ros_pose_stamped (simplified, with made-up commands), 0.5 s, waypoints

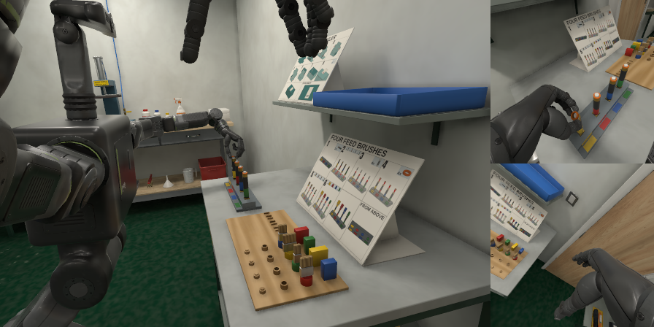R 324 -422 498, 1 0 -100, 100 -1 1, 96, tips 15 -12 123, 21 106 124, 4 106 125, -13 107 122, -28 104 102. L 444 503 150, -17 -39 -90, -91 41 -1, 14, tips 15 -33 124, 24 -62 125, 6 -61 125, -10 -41 62, -22 -39 57. Base. Camera 255 -701 462, 19 94 -28, 97 -22 -7
right_pose: {position: {x: 0.3240, y: -0.4218, z: 0.4978}, orientation: {x: 0.710, y: 0.704, z: 0.003, w: 0.003}}
right_gripper: {position: 0.0960}
right_thumb: {thumb_x: 0.0150, thumb_y: -0.0120, thumb_z: 0.1231}
right_index: {index_x: 0.0211, index_y: 0.1057, index_z: 0.1242}
right_middle: {middle_x: 0.0040, middle_y: 0.1063, middle_z: 0.1253}
right_ring: {ring_x: -0.0125, ring_y: 0.1067, ring_z: 0.1216}
right_little: {little_x: -0.0281, little_y: 0.1044, little_z: 0.1022}
left_pose: {position: {x: 0.4442, y: 0.5033, z: 0.1498}, orientation: {x: 0.527, y: -0.821, z: 0.124, w: 0.182}}
left_gripper: {position: 0.0139}
left_thumb: {thumb_x: 0.0152, thumb_y: -0.0327, thumb_z: 0.1239}
left_index: {index_x: 0.0239, index_y: -0.0619, index_z: 0.1250}
left_middle: {middle_x: 0.0060, middle_y: -0.0614, middle_z: 0.1247}
left_ring: {ring_x: -0.0101, ring_y: -0.0406, ring_z: 0.0624}
left_little: {little_x: -0.0217, little_y: -0.0393, little_z: 0.0566}
base: {forward: 0.0000, left: 0.0000, turn_left: 0.000}

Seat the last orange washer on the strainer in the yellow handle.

right_pose: {position: {x: 0.3238, y: -0.4218, z: 0.4979}, orientation: {x: 0.710, y: 0.704, z: 0.003, w: 0.003}}
left_pose: {position: {x: 0.4426, y: 0.5003, z: 0.1474}, orientation: {x: 0.538, y: -0.841, z: 0.034, w: 0.037}}
left_gripper: {position: 0.0114}
left_thumb: {thumb_x: 0.0153, thumb_y: -0.0345, thumb_z: 0.1235}
left_index: {index_x: 0.0235, index_y: -0.0609, index_z: 0.1245}
left_middle: {middle_x: 0.0060, middle_y: -0.0613, middle_z: 0.1243}
left_ring: {ring_x: -0.0102, ring_y: -0.0410, ring_z: 0.0629}
left_little: {little_x: -0.0214, little_y: -0.0393, little_z: 0.0565}
